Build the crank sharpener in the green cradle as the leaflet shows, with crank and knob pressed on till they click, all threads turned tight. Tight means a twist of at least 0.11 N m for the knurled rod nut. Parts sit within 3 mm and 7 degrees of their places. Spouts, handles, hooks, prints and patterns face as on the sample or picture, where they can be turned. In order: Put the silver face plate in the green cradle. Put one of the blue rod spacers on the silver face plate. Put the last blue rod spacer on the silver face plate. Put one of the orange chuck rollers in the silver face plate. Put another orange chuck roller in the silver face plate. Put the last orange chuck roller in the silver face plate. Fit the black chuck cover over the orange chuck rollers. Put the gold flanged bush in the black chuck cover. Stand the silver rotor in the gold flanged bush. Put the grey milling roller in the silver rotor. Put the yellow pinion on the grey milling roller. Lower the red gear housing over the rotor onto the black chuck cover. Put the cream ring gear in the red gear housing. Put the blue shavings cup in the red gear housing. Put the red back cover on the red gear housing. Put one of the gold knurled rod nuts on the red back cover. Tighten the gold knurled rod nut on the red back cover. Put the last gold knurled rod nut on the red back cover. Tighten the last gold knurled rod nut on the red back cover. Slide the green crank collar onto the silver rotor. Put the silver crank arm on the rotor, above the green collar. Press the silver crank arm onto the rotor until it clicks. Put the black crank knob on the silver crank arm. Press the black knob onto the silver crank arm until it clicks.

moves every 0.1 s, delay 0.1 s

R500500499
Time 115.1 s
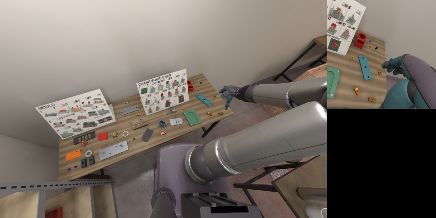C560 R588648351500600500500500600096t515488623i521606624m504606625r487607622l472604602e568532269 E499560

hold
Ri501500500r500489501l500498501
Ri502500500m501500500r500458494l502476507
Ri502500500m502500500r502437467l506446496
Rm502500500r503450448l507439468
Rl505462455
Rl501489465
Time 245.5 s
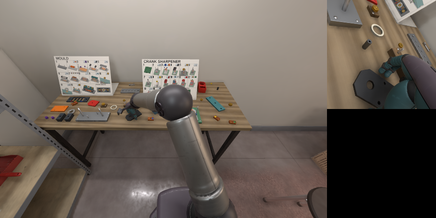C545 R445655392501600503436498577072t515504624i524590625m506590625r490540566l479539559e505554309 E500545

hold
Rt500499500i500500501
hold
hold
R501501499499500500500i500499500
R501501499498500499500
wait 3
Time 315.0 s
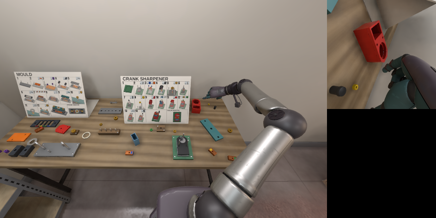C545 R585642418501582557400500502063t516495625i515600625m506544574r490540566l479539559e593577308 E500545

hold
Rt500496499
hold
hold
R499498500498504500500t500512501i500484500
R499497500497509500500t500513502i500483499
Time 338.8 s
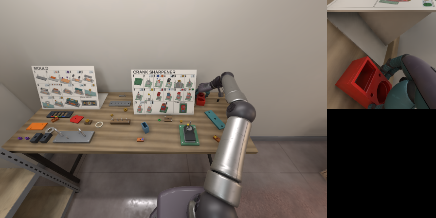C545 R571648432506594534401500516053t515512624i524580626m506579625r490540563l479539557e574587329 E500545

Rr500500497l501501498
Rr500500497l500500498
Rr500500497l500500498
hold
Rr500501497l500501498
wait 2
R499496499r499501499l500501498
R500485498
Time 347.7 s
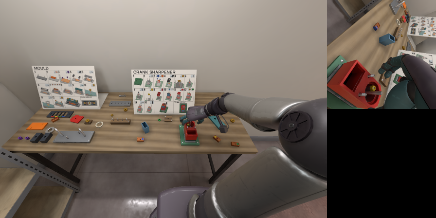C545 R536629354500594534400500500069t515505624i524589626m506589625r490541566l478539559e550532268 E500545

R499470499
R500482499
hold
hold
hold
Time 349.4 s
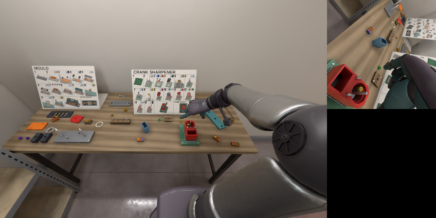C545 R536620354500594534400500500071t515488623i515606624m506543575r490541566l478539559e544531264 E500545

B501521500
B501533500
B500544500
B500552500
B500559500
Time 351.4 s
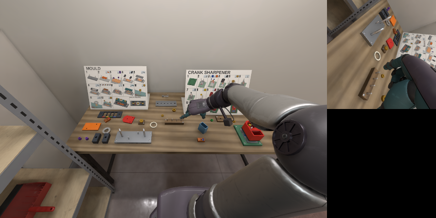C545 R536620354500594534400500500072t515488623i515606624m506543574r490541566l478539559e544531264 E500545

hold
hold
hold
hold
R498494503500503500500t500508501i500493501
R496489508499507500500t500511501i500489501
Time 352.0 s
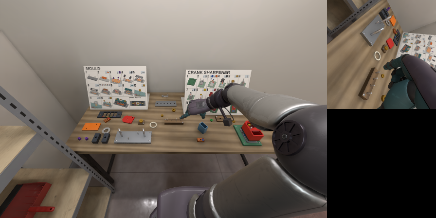C545 R536620354500594534400500500071t515488623i515605624m506543574r490541566l478539559e544531264 E500545

R492486515498513500500t500513501i500487501
R489487522498519500500t500511497i500486492
R486490527497523501500t500511490i500486486
R484493530497525501500t500509488i500495492
R482496531497526501500t500502495i500498494
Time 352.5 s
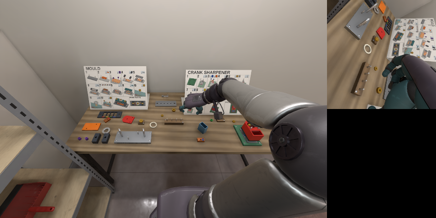C545 R532615361507595530402500521038t515509619i516581615m506543574r490541566l478539559e542531263 E500545

R481498532498526501500t500502495i500500499
R480499531498526501500t500504498i500495497r500500499
R480501530498526502500t500502496i500500499r500499500
R480503528498526502500t500504500i500496499r500500499
R480504527498526502500t500499498i500502499r500500501
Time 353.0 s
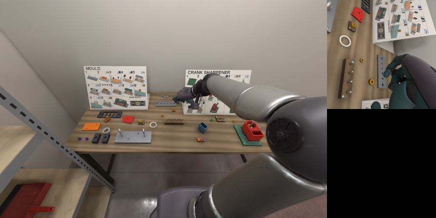C545 R526615373515596522415501553033t516513611i516579612m506543574r490540566l478539559e544531268 E500545

R479505525498526502500
R478506523498526503500
R478506520499526503500
R478507517499527503500
R478507515499527503500
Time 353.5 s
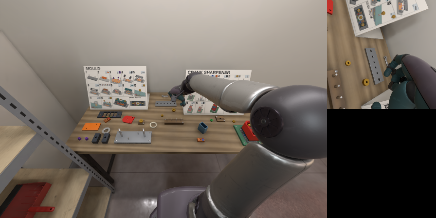C545 R518618382518597513439501579035t515513610i516581611m506543574r490540567l478539559e543532275 E500545

R478509513499527503500
R479510511499526503500
R479510509500526503500
R480511506500526503500
R480512503500527503500
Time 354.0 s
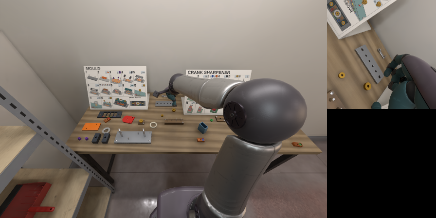C545 R509622387517598505470500595035t515513610i516581611m506543574r490540567l478539559e535533281 E500545

R480512501500527503500
R480513499500527503500
R481513497501526503500
R481514495501526503500
R481514493501526503500
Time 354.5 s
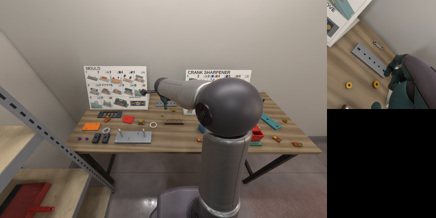C545 R501627387514599499505500600035t515513610i516581611m506543574r490540567l478539559e524535286 E500545

R481515491501527504500
R482516488501527503500
R482516486501527503500
R483517484501526503500
R483518483502526503500
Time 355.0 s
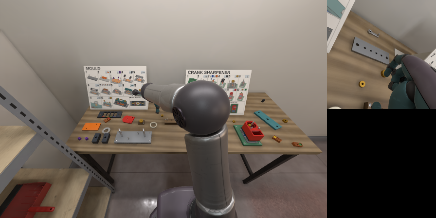C545 R493634384509600496540500592035t515513610i516581611m506543574r490540567l478539559e515538289 E500545

R484519481502526503500
R484519480502526503500
R485520478502526502500
R486521477502526502500
R488522477502526502500
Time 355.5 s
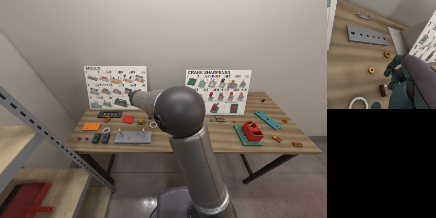C545 R487641376504600496569500572035t515513610i516581611m506543574r490540567l478539559e505542290 E500545

R489522478503526502500
R491522480503525502500
R493522483503523501500
R496521488502518501500e486513510
R498519493501513501500
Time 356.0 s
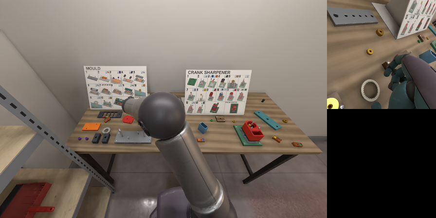C545 R482650369501600500589500545035t515513610i516581611m506543574r490540567l478539559e497547292 E500545

R500513497
hold
hold
R500500499500501500500
hold
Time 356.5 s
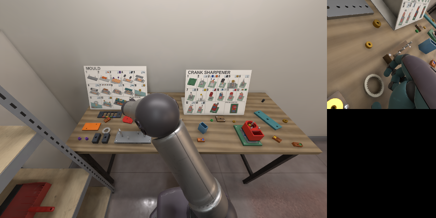C545 R482655368500600500593500537035t515513610i516581611m506543574r490540567l478539559e495550295 E500545

hold
R501499499
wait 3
R501499499
hold
hold
R503504503
R504510507500499500500
R504514508
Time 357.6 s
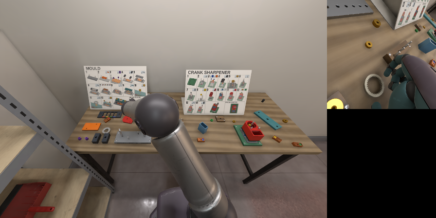C545 R482655368500600500593500536035t515513610i516581611m506543574r490540567l478539559e494550295 E500545

R503513505
R502509502
R501504500
Rt500500501i500500501
hold
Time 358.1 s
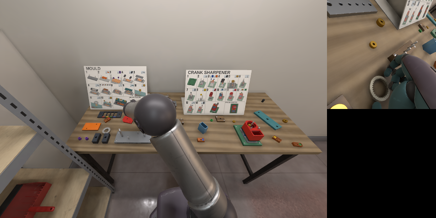C545 R483658370500600500593500537035t515513610i515581611m506543574r490540567l478539559e493552297 E500545

hold
Rt501505497i501495497
R501504500
hold
Rt501505499i500496500
Rt501505499i500495500
R500500499t500501500i500499500
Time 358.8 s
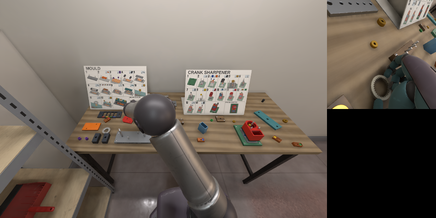C545 R483659371500600500593500537026t516518607i516576608m506543574r490540567l478539559e493553297 E500545

R500500499t500502499i500497499m500500499r500500498l501500499
Rt500505499i501495498m500500497r500500497l501500497
R500500499500500501500
R501497499i501494499m500500497r500500497l501500497
R502487499t501505499m500500497r500500497l501501497
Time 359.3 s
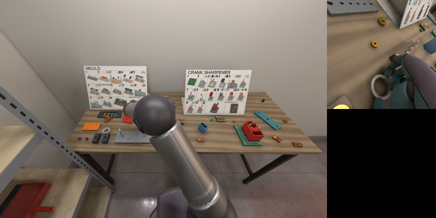C545 R483659370500600500593500537025t516519606i516575607m506543571r490540564l479539557e493553297 E500545

R505474499500501500500m500500497r500500497
R517460499500502500500m500500497r500500497l500500498
R530453499500503500500m501500497r500500497l500500498
R547454498500504500500
R558460497500504500500m500500497r499501498l500501498
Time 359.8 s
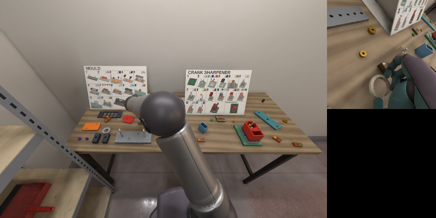C545 R488648370500600500594500535025t516519606i517575607m506543567r491540559l479540553e497548294 E500545

R565468496499504500500
R570474495499504500500
R572479494499504500500t500505499m500501498r500501499l500501499
R573482493500504500500
R574485493500504499500
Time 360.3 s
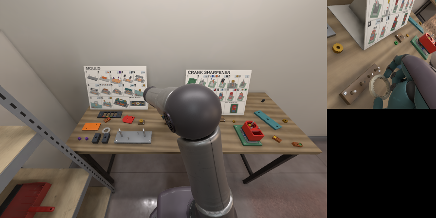C545 R513636369499600499595501530025t516519606i517575607m506544563r490541557l479541551e510539287 E500545

R574487493500504499500m500501500r500501499
R574488492500504500500
R574489492500504500500
R575490491500504500500
R575491491500504500500
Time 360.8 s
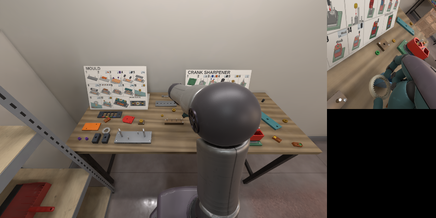C545 R542631366499600499597501525026t516519606i517575607m506545563r490542556l478541551e521535281 E500545

R575491491500504500500
R574492491500504499500
R574492490500504499500
R574492489500504499500
R574492489500503500500
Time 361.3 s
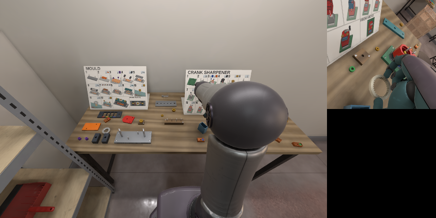C545 R570628363500600499598501520026t516519606i517575607m506545563r490542556l478541551e527533279 E500545

R575492489500504500500
R575493489500504500500
R574493489500504499500
R571493489500504499500
R566493489500504499500
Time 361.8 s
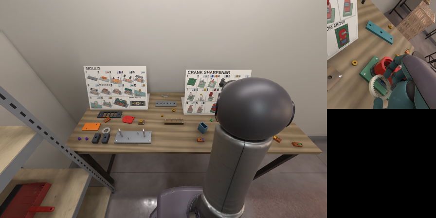C545 R599626358499600498599501515026t516519606i517575607m506545563r490542556l478541551e532534283 E500545

R555494490500504500500
R542496492500504500500
R525497494
hold
R505499498
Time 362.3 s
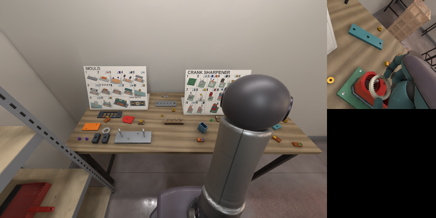C545 R617624355499600498599501510026t516519606i517575607m506545563r490542556l478541551e537536289 E500545

hold
hold
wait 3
R499499499
R498500499
hold
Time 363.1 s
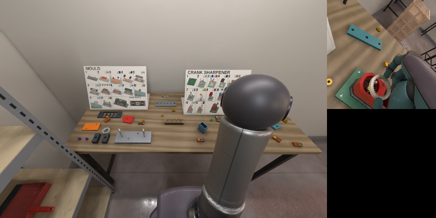C545 R618624355499600498600501510026t516519606i517575607m506545563r490542556l478541551e538536290 E500545

hold
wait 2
R506506497
R511514496500501499500
R518524496501502499500
R520529498
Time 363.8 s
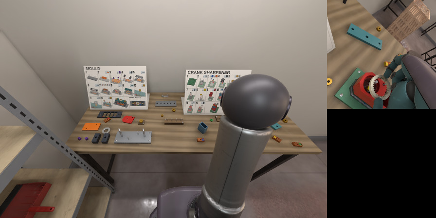C545 R619626355500600498600501510026t516519606i517575607m506545563r490542556l478541551e538537290 E500545

R516530499501502500500
R509527499
R503518499
hold
hold
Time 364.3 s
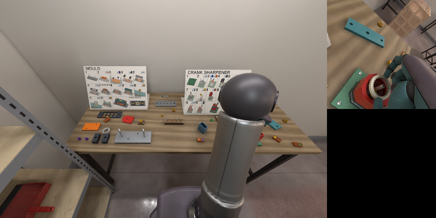C545 R624636354500600498600500507026t516519606i517575607m506545563r490542556l478541551e540540298 E500545

hold
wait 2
R500501499499500499500
R500502498
Rt499505499r500501499
R500501498
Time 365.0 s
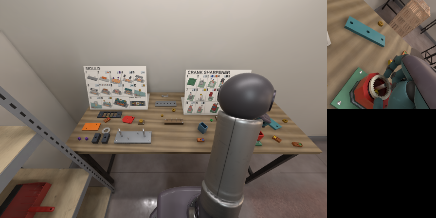C545 R624638354501600498600500507026t516519606i517575607m506545563r490542556l478541551e540541299 E500545

R500502499
R500502499
R500502499
hold
hold
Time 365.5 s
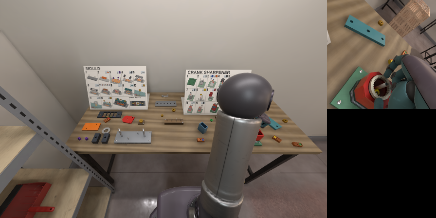C545 R624639354501600498600499507026t515519606i517575607m506545563r490543556l478541551e540541299 E500545

hold
Rt500503499i500497499
Rt501500500i500499500
Rt500498500i500502500
Rt499495503i500504502
Ri499504502
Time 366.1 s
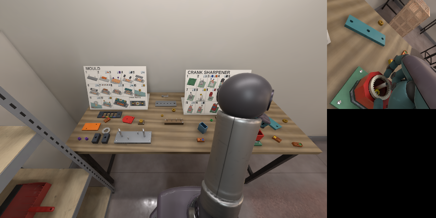C545 R624639354501600498600499507028t516518607i516576608m506545563r490543556l478541551e540541299 E500545

Ri499503502
R500501499t499497502
Rt499496502
hold
hold
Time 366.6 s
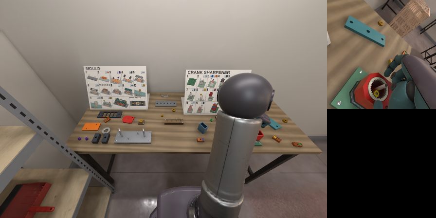C545 R624638354501600498600499507032t514515609i515580610m506545563r490543556l478541551e540541299 E500545

Rt499496502
Rt500496502
R499498498
R499491498t500496502
R499488498
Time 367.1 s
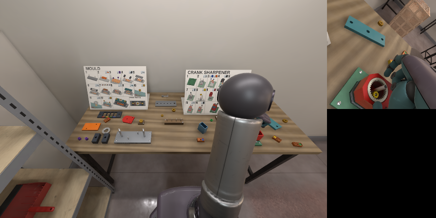C545 R624638354500600498600500507034t514514610i515580610m506545563r490543556l478541551e540541299 E500545

R500488499t500499500m500500501r500500501
Rt501502499m500499505r500499502l501498503
Ri500500501m500500506r500498506l500498505
Rt501502499m500500506r500499504l500499504
Rm500500505r500497504l500499502
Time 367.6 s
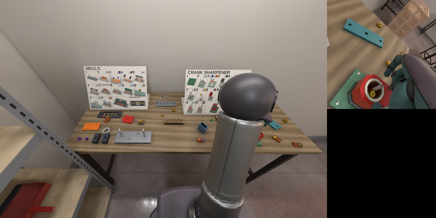C545 R624635354501600498600499507034t515513610i515580610m506545568r490541560l479539554e540540297 E500545

Rm500499505r500498503l500500502
Rt500499501i500501502
R500500499t501495507i501507509m499500513r500500502
Rt502488512i503516513m499508532
Rt500480512i507521510m499537547r500500502l501500501
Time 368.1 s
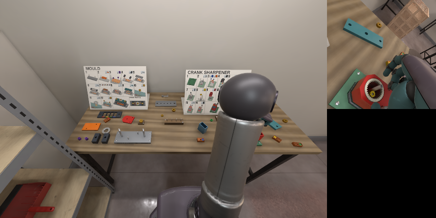C545 R624635354501600498600499507039t516510614i516585617m506543581r490539564l478539557e540540297 E500545

Rt498481506i506517504m501558538l501500502
Rt501487501i505508501m501546518r500501501
Rt500494499m501528502r500501501l500500502
Rm500512499
Ri501500500
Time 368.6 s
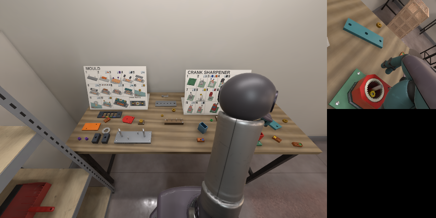C545 R624635354501600498600499507096t516488623i523605624m506602625r490540566l479539559e540540297 E500545

Rm500503500
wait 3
R498487499500499500500t500514501i500488501m500490500
R494475499500496500500t500517501i500485501m500488500
R478467500500492500500t500515501i500487500m500488500
R461468500500488500500t499513500i500489500m500488500
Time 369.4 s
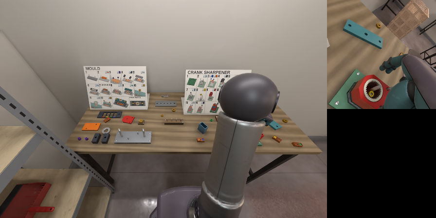C545 R624632354501600498600499508082t516499624i524594626m506598625r490540566l479539560e540539295 E500545

R443477501500485501500t500514500i500488500m500488500
R434487502501484501500t500511500i500488500m500488500
R429496502501485501500t500504500i500495500m500489500
R427502502501485501500t500502500i500496500m500495500
R426505501500486501500t500498500i500499500m501500500
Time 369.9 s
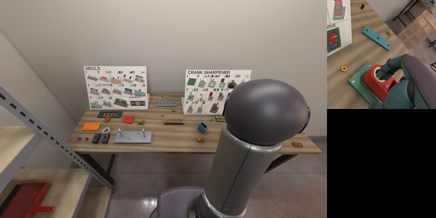C545 R604624355501600499597500526048t515516624i524578625m506580625r490540566l479539560e534533279 E500545

R426507501500486501500t500504500i500496500m500499500r500500499l500500499
R427510501500487501500t500501500i500499500m500498500r499500500l500499500
R429513501501486501500t500504500i500498500r500500499l500500499
R434520501501487501500t500499500i500501500r500500501l500500501
R443526500500487501500t500499500
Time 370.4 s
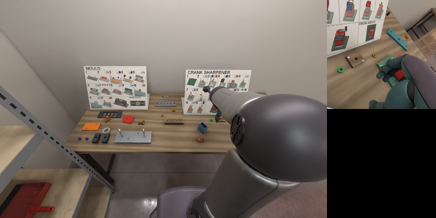C545 R575627357500600499590500544043t515518624i524575625m506577625r490540566l478539559e532531268 E500545

R459529500500490501500t500499500
R476528500500493501500
R490520499
R497512499500498500500r500500499
hold
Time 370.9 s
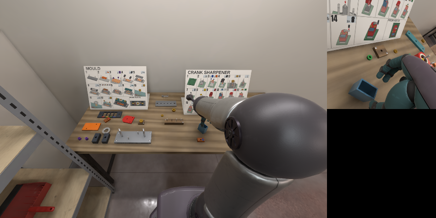C545 R559637357500600499584500555044t515517624i524576625m506577625r490540567l478539560e530531270 E500545

hold
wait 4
R502499499
hold
hold
hold
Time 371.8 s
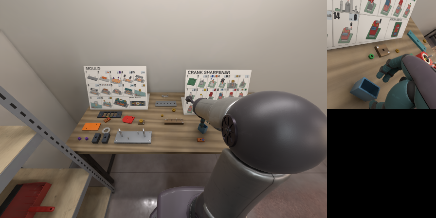C545 R559638357500600499583500556044t515517624i524576625m506577625r490540566l478539560e530531271 E500545

hold
R499507505
R497513509501501500500
R497517509
R498516505
R500511502
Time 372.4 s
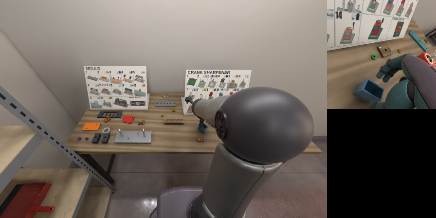C545 R559641359500600500583500555044t515517624i524576625m506577625r490540566l478539560e528532275 E500545

hold
hold
hold
hold
Rt500505500i500495500m500495500
hold
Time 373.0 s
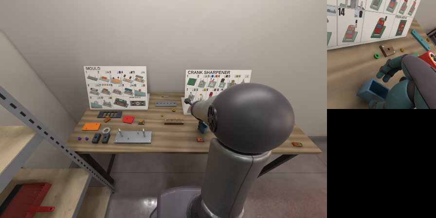C545 R558644360500600500584500555044t515517624i524576625m506577625r490540566l478539560e527533277 E500545

R500500498t500505500i500495500m500495500
Rt500504500i500494500m500495500
Rt500504500i500495500m500495500
Rt500504500i500494500m500495500
Rt500505500i500494500m500495500
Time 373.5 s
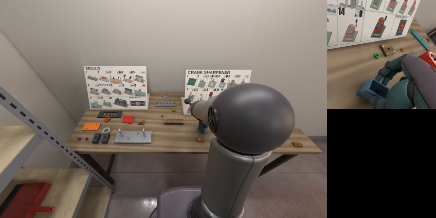C545 R558644360500600500584500555028t515525625i524567626m506568625r490540566l478539560e527533277 E500545

Rt500505500i500494500m500495500
Rt500500499i500500499m500497500
Rt500506499i499497499m500498499l501500499
Rt501511497i499495498m500497498r500500497l501500497
Rt501513497i499494499
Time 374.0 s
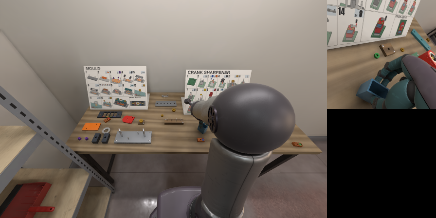C545 R558644360500600500584500555024t515526625i524564625m506565626r490540566l479539560e527533277 E500545

Rm500495498r500500497l501500497
Ri499493498r500500497l501500497
Rr500500497
Rr500500497l500500498
Rr500500497l500500498
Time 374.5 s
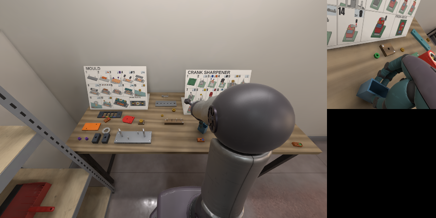C545 R558644360500600500584500555022t515527624i524564626m507565625r491540561l479539555e527533277 E500545

hold
Rr500501498l500501498
hold
R501493500500499500500
R503482501500497500500r499501499l500501499
R510470507500493500500
R522463515500487501500
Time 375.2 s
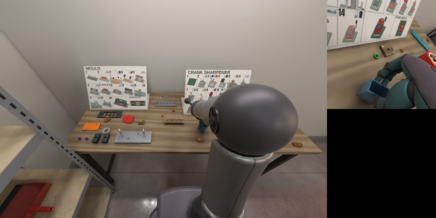C545 R558643360500600500583500556022t515527624i524564625m507565625r490541557l479541552e528532276 E500545

R535460522500483501500r500502499l500501499
R546462525500480501500
R554464523500478500500
R560467518500477500500
R564469511500477500500
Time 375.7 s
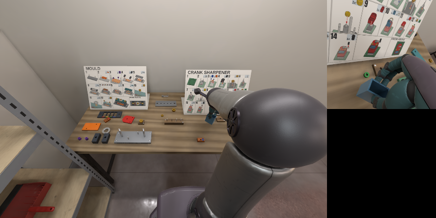C545 R571628367499600499570501572022t515527624i524564625m507565625r490543556l478542551e533531273 E500545

R566471503501477500500
R566473493501477500500
R565475483501477500500
R563478474500478499500
R560481466500478499500
